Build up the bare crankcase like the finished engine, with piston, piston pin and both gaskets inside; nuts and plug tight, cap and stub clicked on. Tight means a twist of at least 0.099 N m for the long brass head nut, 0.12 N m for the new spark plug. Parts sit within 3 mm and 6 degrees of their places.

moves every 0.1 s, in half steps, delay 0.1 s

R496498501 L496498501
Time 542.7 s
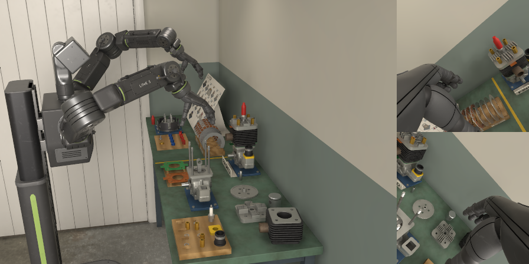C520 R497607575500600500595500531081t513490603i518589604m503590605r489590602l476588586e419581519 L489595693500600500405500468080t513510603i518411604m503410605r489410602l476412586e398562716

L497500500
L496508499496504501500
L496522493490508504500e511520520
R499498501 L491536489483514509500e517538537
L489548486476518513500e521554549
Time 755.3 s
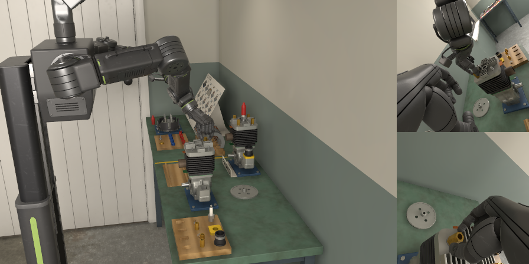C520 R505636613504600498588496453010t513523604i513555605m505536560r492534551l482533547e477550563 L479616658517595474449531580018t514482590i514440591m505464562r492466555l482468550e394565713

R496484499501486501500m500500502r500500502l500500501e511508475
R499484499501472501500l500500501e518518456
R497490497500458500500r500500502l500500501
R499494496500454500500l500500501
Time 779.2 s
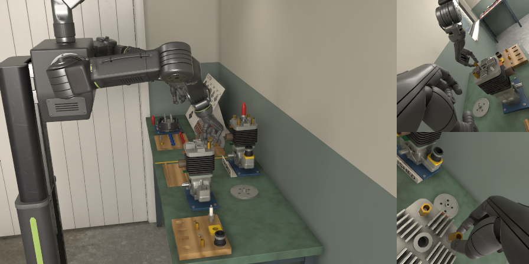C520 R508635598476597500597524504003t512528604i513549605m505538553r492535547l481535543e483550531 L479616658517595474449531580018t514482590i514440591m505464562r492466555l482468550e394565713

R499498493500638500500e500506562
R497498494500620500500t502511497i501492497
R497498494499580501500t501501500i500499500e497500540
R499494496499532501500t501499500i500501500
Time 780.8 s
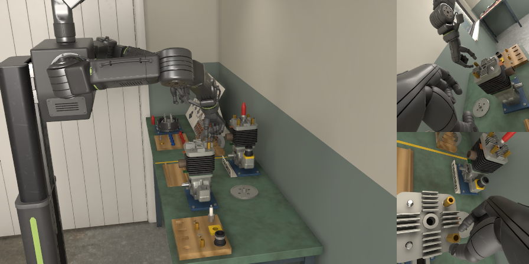C520 R508632599489595472534530589012t512522605i513556605m505536561r492533554l482533549e483554525 L479616658517595474449531580018t514482590i514440591m505464562r492466555l482468550e394565713

R492498497511358500500m500500501
R492502494513358501500l500500501e501560513
R492510494510358501500e501552535
R492514494504370501500t501506500i500496500e503538554
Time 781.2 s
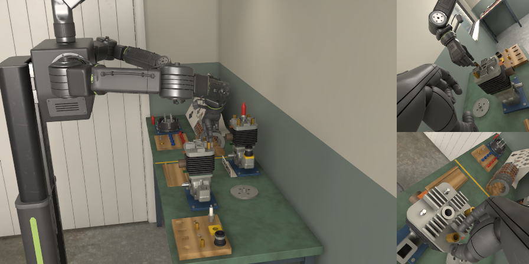C520 R507633598510597478455525586012t512522605i513556605m506536562r492534555l482533550e483564526 L479616658517595474449531580018t514482590i514440591m505464562r492466555l482468550e394565713

R493512496503392500500e503516554
R494508497500424500500t500506500i500496500e503502548
R497504497500458500500t500506500i500495500e500494528
Rt500500499
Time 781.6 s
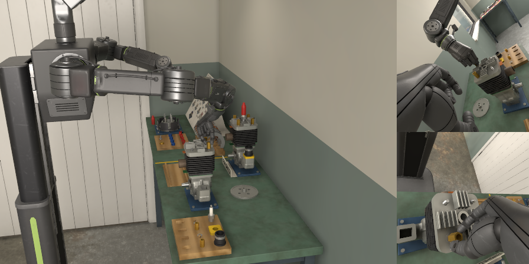C520 R507635599519597487418524552005t512527605i513552605m506536562r492534555l482533550e484566533 L479616658517595474449531580018t514482590i514440591m505464562r492466555l482468550e394565713

Rt500500499i500495500
Rt501507498i501496499
Rt502515496i502491496m500500498r500500499l500501498
R500500497500520497500t502521493i503485493m500500497r500500497l501500498
R500500500499564499500t502521493i503484493
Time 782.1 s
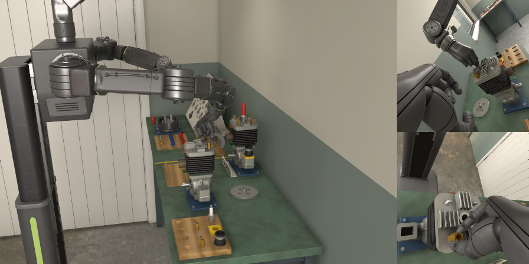C520 R507635599520597486418524553002t513529605i514550605m506536561r492534554l482533549e484566533 L479616658517595474449531580018t514482590i514440591m505464562r492466555l482468550e394565713

R501498501500606500500m500500497l501500498e499480456
R503498500500632500500t503519493m500500497r500500498
R504498499501638499500r500500498l500500498e497452460
R504498499501640499500t505519493m500500497r500500498l500500498
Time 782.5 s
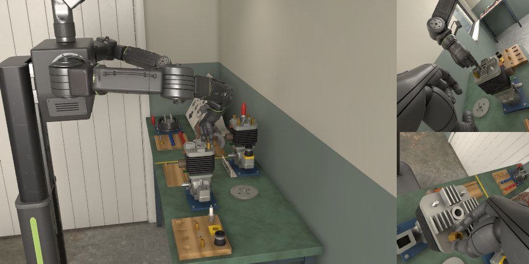C520 R507635599509597477462525589001t511529605i515550605m506536558r492534552l483533547e484561526 L479616658517595474449531580018t514482590i514440591m505464562r492466555l482468550e394565713

R504498499501640499500
R503500497503640500500m500500497r500500498l500500498e496436510
R501500496503640500500e497460511
R501498496503640500500e500486514
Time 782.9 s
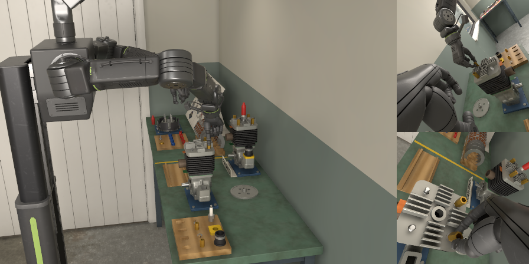C520 R508635598490597477540525588001t512529605i516549605m506536555r492533550l482533545e483550525 L479616658517595474449531580018t514482590i514440591m505464562r492466555l482468550e394565713

R503498494500642500500t506519493m500501499r500501499l500501499
R503498494500642500500
R501500493500642500500e503502545
R500498494500642497500
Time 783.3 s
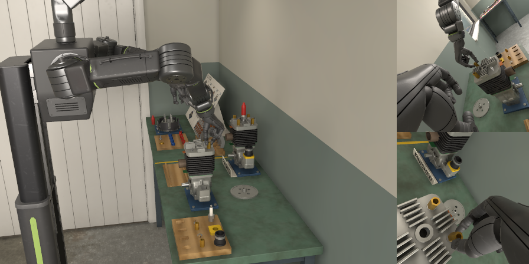C520 R508635598476597493592525529002t512529605i515549605m506537553r492534548l482534544e483550529 L479616658517595474449531580018t514482590i514440591m505464562r492466555l482468550e394565713

R499498493499642499500t506520492m500501499r499501499l500501499e502506561
R497498494499642499500e500508565
R497498494497622500500t504511497i500491497
R499498496497582500500t500501500i500499500m500499501r501499501l500499501
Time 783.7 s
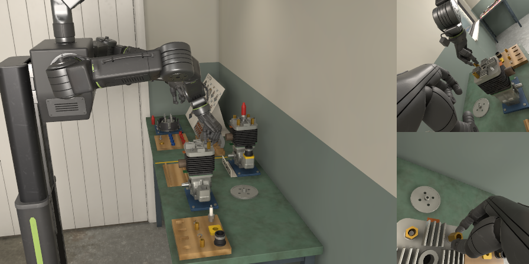C520 R508635598480597513584524451003t512528605i515549605m506538552r491535547l482535543e483551539 L479616658517595474449531580018t514482590i514440591m505464562r492466555l482468550e394565713

R500494497499534501500t500499500i500501500m500499501
R500486497499490501500t501499500i501502500
R501480499501448504500t501499500i500503500e499480479
R500484500504408507500t501499499i500503500e500484460
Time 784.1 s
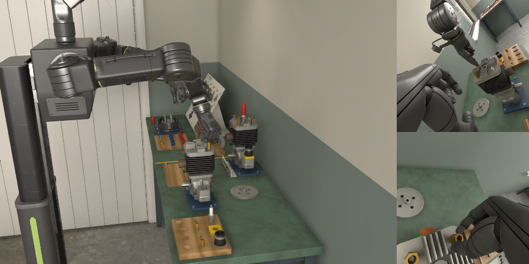C520 R508634598482597516574524437006t511525605i515550605m506537553r492534549l482534544e483550539 L479616658517595474449531580018t514482590i514440591m505464562r492466555l482468550e394565713

R501492501504378510500t501495499i499504500m500499503r500500502l500500501e500490449
R500498503503362508500t501496499i498503500m500500505r499500503e500500446
R499498504501356504500i498503500m500499506r499499503l501499504
R497498506501356501500m500500505r500499503l500500503
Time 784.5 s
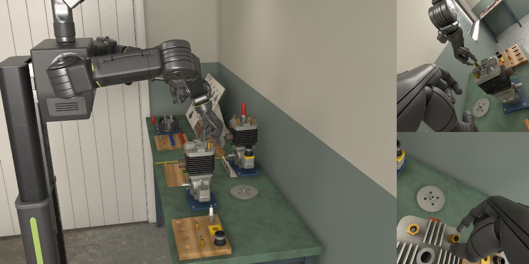C520 R508632598471596500596529500011t512522604i514555605m506537557r492534551l482534545e483549531 L479616658517595474449531580018t514482590i514440591m505464562r492466555l482468550e394565713

R494498506500356500500t500501500m500500502r500500502l500500502e500520463
R493498504500358500500m500500502r500500502l500500501e500524472
R493500501501358501500i499500500m500500502l500500501e501536479
R493500501503358500500r500500502
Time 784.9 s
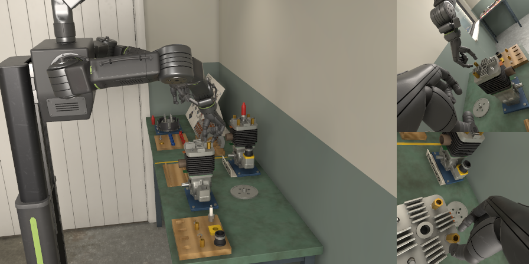C520 R508632599481595477562530572011t512522604i513556605m506536560r492533553l482533548e483552525 L479616658517595474449531580018t514482590i514440591m505464562r492466555l482468550e394565713

R493500499506356500500l500500501
R492498497511356500500l500500501
R492502494511356503500l501499502e501556516
R492508494508356503500
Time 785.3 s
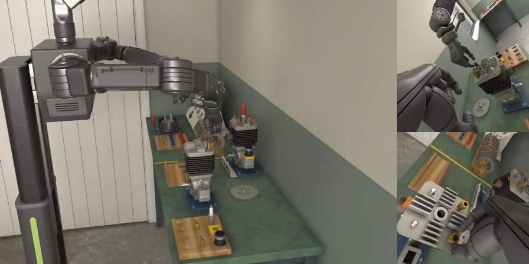C520 R507632599503596473486527595011t512523604i512556605m506536562r492533555l482533549e483562524 L479616658517595474449531580018t514482590i514440591m505464562r492466555l482468550e394565713

R493514496504366501500t500504500i500496500
R493514496503388500500e502520552
R494510497503422500500t500504500i500496500e501498544
R496504496500458500500t500504500i500496500
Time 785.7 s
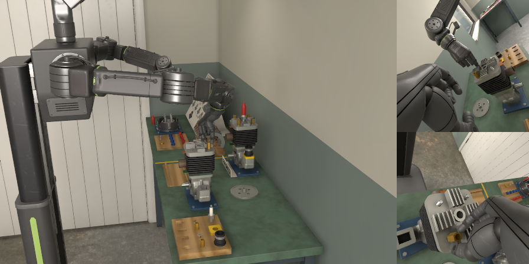C520 R507635599519597486421523557006t512526604i513553605m506536562r492533555l482532550e484567532 L479616658517595474449531580018t514482590i514440591m505464562r492466555l482468550e394565713

Rt500499500i500496500
Ri500496500
Rt500501500i500498500
Rt501508498i501494498r500501500l500501499
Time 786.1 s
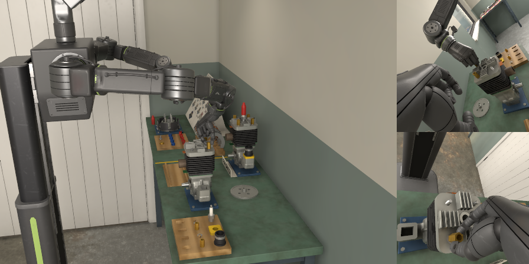C520 R507635599520597487417524551006t512525604i513550606m506536562r492533555l482532550e484566534 L479616658517595474449531580018t514482590i514440591m505464562r492466555l482468550e394565713

R501498499501520499500t501515496i502488495m500500498r500500498l500500498
R503498500501566499500t502519493i503483492m500500497
R503498500501608499500i503484493r500500497l501500498e500482455
R504498499501634501500t502517494i503483493m500500497l501500498
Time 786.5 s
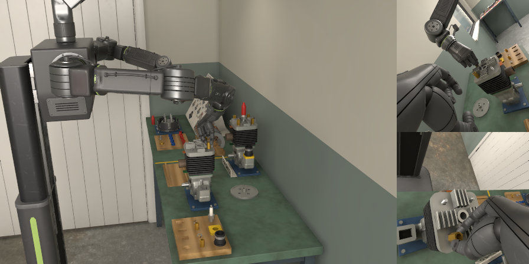C520 R507635599515597481437524574002t513528604i513549605m506536559r492533553l482533548e484565529 L479616658517595474449531580018t514482590i514440591m505464562r492466555l482468550e394565713

R504498499503640500500i503484494m500500497r500500498e497452458 Le503502500
R504498499503642500500r500500498l500500498
R506498497503642500500
R504498496503638500500m500500497r500500498l500500498
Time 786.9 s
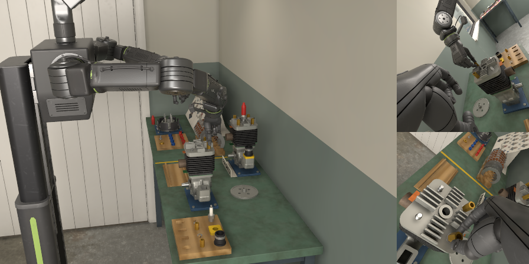C520 R508635599497597476513524596002t512528604i514549605m506536557r492533551l483533546e483555524 L479616658517595474449531580018t514482590i514440591m505464562r492466555l482468550e394565713

R501498496503638500500e497458511
R500498494501638499500i502484493r500501498l500501498e500488511
R501498493503642497500
R501498493501644496500t504517494m500501499
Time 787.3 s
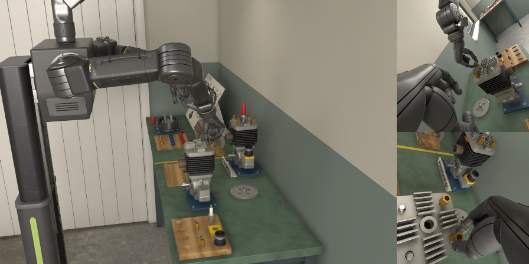C520 R508635598481597487579523556002t511528604i516549605m506536554r492534549l482534544e483550526 L479616658517595474449531580018t514482590i514440591m505464562r492466555l482468550e394565713

R499498493500644497500e504510547
R499498493500644497500t505517494m500501499r499501499l500501499e503504562
R499498493500644497500e500500568
R497498494499644499500e497498576
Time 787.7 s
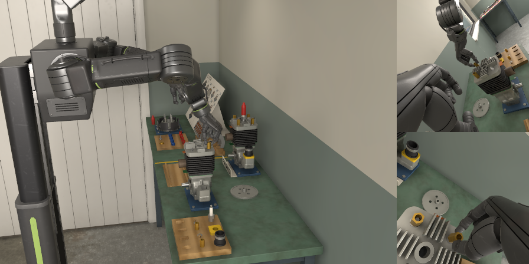C520 R508635598479598506595522477002t510528604i516548605m506538553r492535548l482535543e483551534 L479616658517595474449531580018t514482590i514440591m505464562r492466555l482468550e394565713

R497498494499626499500t504511497i500490496e494494571
R497498497497586500500t501502500i500499500
R497494497499538501500t500499500i500501500r501500500l500499500
R499484499499492501500t501499500i500502500
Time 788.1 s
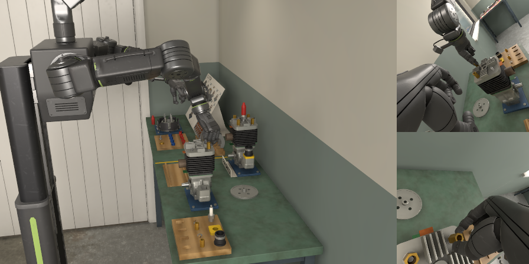C520 R508635598487598515567520429004t509526605i516549605m506538553r492535548l482535543e482550543 L479616658517595474449531580018t514482590i514440591m505464562r492466555l482468550e394565713

R500480497503452503500t501499500i500502500
R501484499504410507500t501498500i500503500e501484456
R501492501506378511500t501497500i500504500m500499502r499499502l501500501e501488442
R500496503503360508500i498504500m500499505r499500503l501499503e500492441
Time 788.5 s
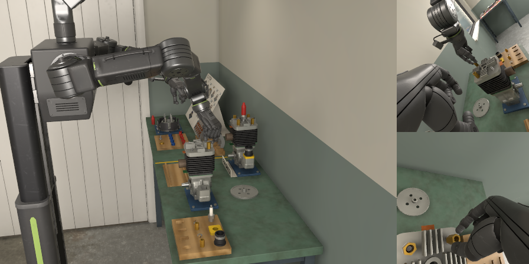C520 R508632598477597509590524464008t510524605i516552605m506537553r492535548l482534543e483547537 L479616658517595474449531580018t514482590i514440591m505464562r492466555l482468550e394565713

R499498504501356504500t502498500i498504500r499499503l500499505
R497500503501354501500i498502500m500500505r500499505e500508452
R496500504501354501500i498501500m500500505
R494500503501354501500r500500504
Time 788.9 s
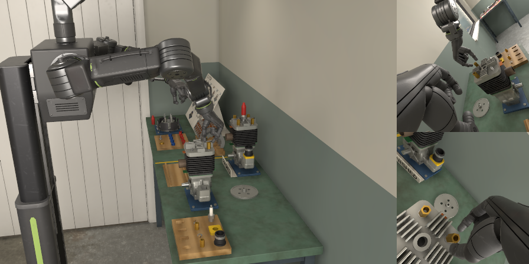C520 R508633598476596487585527545011t512523605i514555605m506537560r492533553l482533548e483547528 L479616658517595474449531580018t514482590i514440591m505464562r492466555l482468550e394565713

R494498503503356500500i499501500r500500502l501500501
R493498501503356500500l501500501
R494498500506356500500l500500501e503560486
R493500499508354500500l500500501
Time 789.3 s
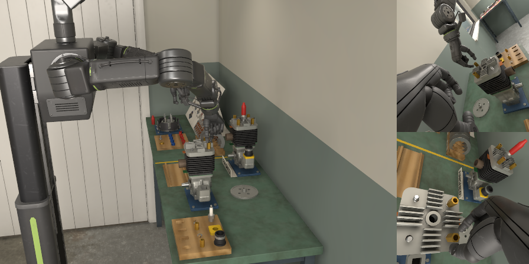C520 R508632599494596474521527594011t512523605i513556605m506537562r492533555l482533549e483555523 L479616658517595474449531580018t514482590i514440591m505464562r492466555l482468550e394565713

R493502496513352501500l500500501
R492508494511352503500e504562538
R492512494506362503500t500505500i500496500
R493512496503386500500
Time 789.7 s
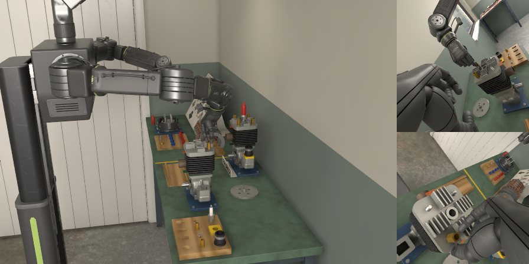C520 R507633598512598483441521578011t512523605i513556605m506537562r492533555l482533550e483566527 L479616658517595474449531580018t514482590i514440591m505464562r492466555l482468550e394565713

R494510497500418500500t500505500i500496500e500516548
R497504497500454500500t500505500i500496500e500504531
Rt501500500i500496500
Ri501496500
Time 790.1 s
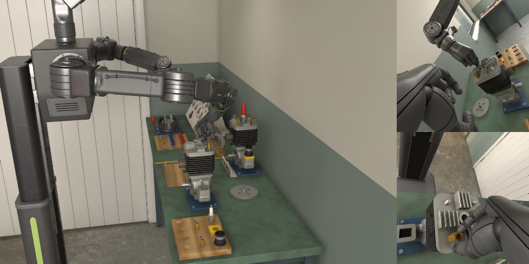C520 R507635599517598489416521551005t512527605i513551605m506537562r492533555l482533550e484567533 L479616658517595474449531580018t514482590i514440591m505464562r492466555l482468550e394565713

Rt500504499i500498499
Rt501512497i502492497m499500499r500501499l500500499
R499500499500518500500t502518494i503486494m500500497r500500497l501500498
R500500500500562500500t502519493i503483493e500492472
R501500499500606500500m500500497r500500498l501500498
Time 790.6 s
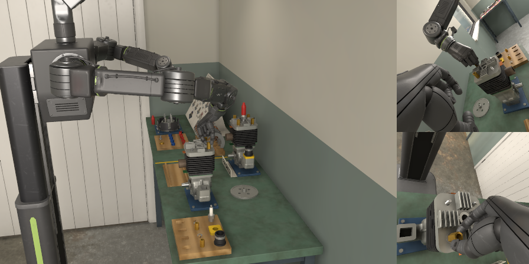C520 R507635599517598487419521555002t512529605i515550605m505537560r492534554l482533548e484567532 L479616658517595474449531580018t514482590i514440591m505464562r492466555l482468550e394565713

R501498499501632499500m500500497r500500498l501500498e498468442
R504498499503640500500t503518493i502485494r500500498
R504498499504642499500m500500497r500500498l500500498e497438469
R504498499504642499500
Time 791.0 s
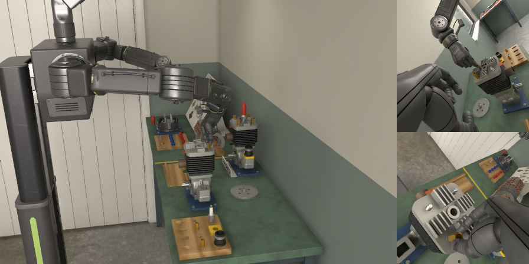C520 R507635599504598479480521596002t512529604i514549605m506537557r492533551l483533546e483560522 L479616658517595474449531580018t514482590i514440591m505464562r492466555l482468550e394565713

R501498496503638500500m500500498r500500498l500500498e496428504
R501498496503634500500m500500498r500500498e499472504
R501498496503636500500
R503498494503640497500
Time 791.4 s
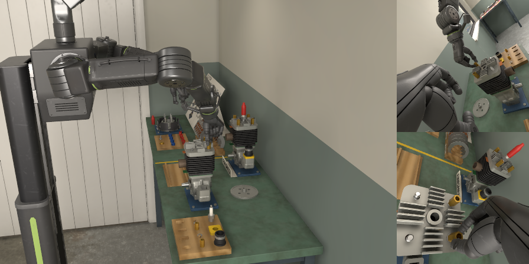C520 R508635598488598483556521580002t512529604i513550605m506537554r492533549l482533544e483552522 L479616658517595474449531580018t514482590i514440591m505464562r492466555l482468550e394565713

R503498494503644497500i503484494m500501499r500501499l500501499
R500498494500644497500e506510554
R500498494500644497500e504500569
R499498496499644499500e500484588
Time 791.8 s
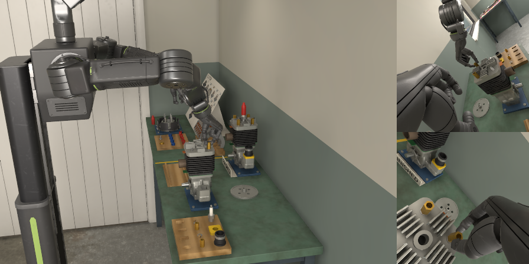C520 R508635598481598499597519511002t511529604i516549605m506538553r492534548l482534543e483553530 L479616658517595474449531580018t514482590i514440591m505464562r492466555l482468550e394565713

R497498494499644499500t505518493r499501499l500501500e496480595
R497498494496634499500t505513496i500489496e490476595
R496498496497598500500t502504499i499497499r500501500l501500500
R497496497t501500500i500501500r501499501l500499500
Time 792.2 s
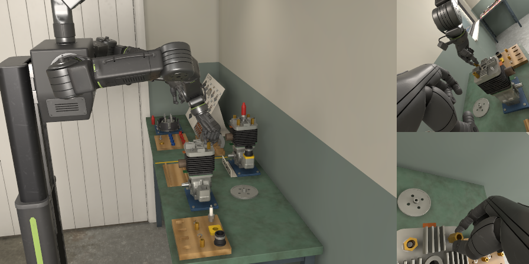C520 R508635598487598513575518436002t510528604i516548605m506538553r491535547l482534543e482549544 L479616658517595474449531580018t514482590i514440591m505464562r492466555l482468550e394565713

R500488497500500500500t501499500i500502500
R500482497500462503500t502498500i501502500e499480484
R501482499503422506500t501498500i500502500e500476463
R500490500504394510500t501496500i501503500e504496439
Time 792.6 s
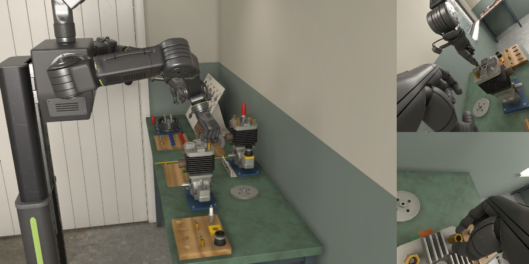C520 R508633598486598512575519437006t510526604i516551605m506538553r493534548l482533543e482547542 L479616658517595474449531580018t514482590i514440591m505464562r492466555l482468550e394565713

R500496500503376508500t501496500i499503500m500499504r499500503l500500501e506510426
R499498501503370506500i498503500m500500505l500500503
R500500503501368501500t501499500i497503500m500500505r500499503l500499504
R496500504501370501500t501500500m500500505r500501503e498506451
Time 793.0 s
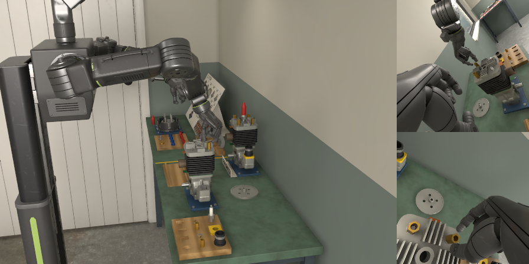C520 R508632598477597499597523502011t511522604i515554605m506537557r492534551l482533545e483548530 L479616658517595474449531580018t514482590i514440591m505464562r492466555l482468550e394565713

R496500504501370501500m500499504r500500503
R494498503501370501500m500500502r500501503l501500501
R496498501503370500500m500500502r500500502l501500501
R496498501503370500500l501500501
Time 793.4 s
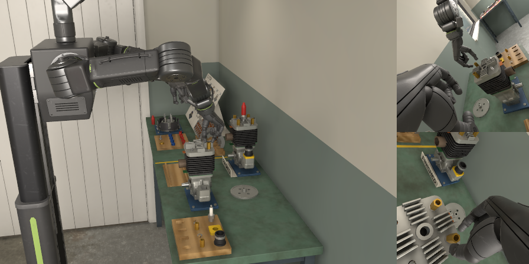C520 R508633599483597482567524570012t512522604i513556605m506537561r492534554l482532548e483550524 L479616658517595474449531580018t514482590i514440591m505464562r492466555l482468550e394565713

R494500500503370500500l500500501
R493498499503368500500i499500500l500500501e503562500
R493500496507368501500l500500501
R493500496511368503500l500500501
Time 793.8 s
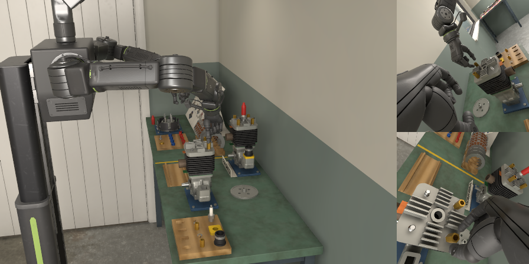C520 R507632599502597477489523597012t512522604i513556605m506537562r492534555l482532549e483560522 L479616658517595474449531580018t514482590i514440591m505464562r492466555l482468550e394565713

R493506496510368504500e504548547
R493512496508372503500t500504500i500497500e504532564
R496512496504390501500t501505500i501495500e503512568
R496510496503416500500e503500559
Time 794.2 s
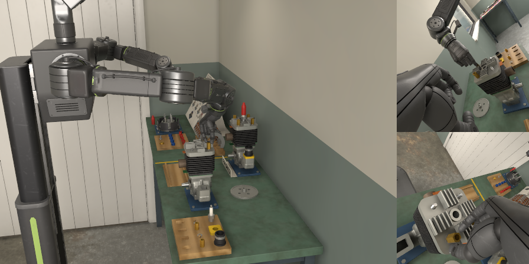C520 R507634598512598487430518569010t512524604i512555605m506537562r492534555l482532550e484567530 L479616658517595474449531580018t514482590i514440591m505464562r492466555l482468550e394565713

R497506497500450500500t500505500i500495500
R497502497499476499500t500504500i500495500
Rt500499500i500495500
Rt501505499i501496499
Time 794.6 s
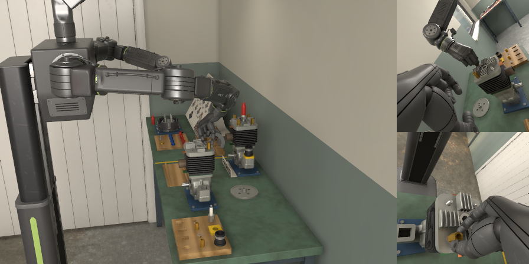C520 R507635599515598491413518545004t512527605i513551606m506537562r492534555l482532550e484566535 L479616658517595474449531580018t514482590i514440591m505464562r492466555l482468550e394565713

Rt501512496i502490496m500500498r500500498l500501499
R500498497500512500500t502519493i503484493m500500497l501500498
R500498497500554500500t502519493i503484493r500500497
R501498499501600499500i503483493m500500497l501500498e500486443
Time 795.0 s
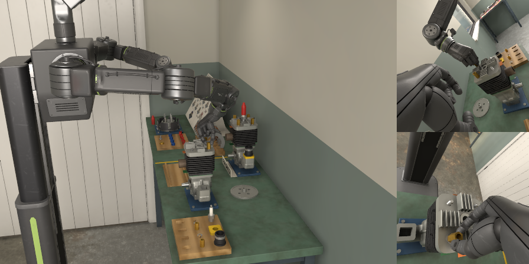C520 R507635599515598490414518548002t512529604i514549605m506537560r492534553l482533548e484566534 L479616658517595474449531580018t514482590i514440591m505464562r492466555l482468550e394565713

R501498499501632499500m500500497r500500498l500500498
R503498497503642500500r500500498l500500498e496450439 Le503500500
R503498497503644500500t504518494m500500497r500500498l500500498
R503498497503640500500t506517494r500500498
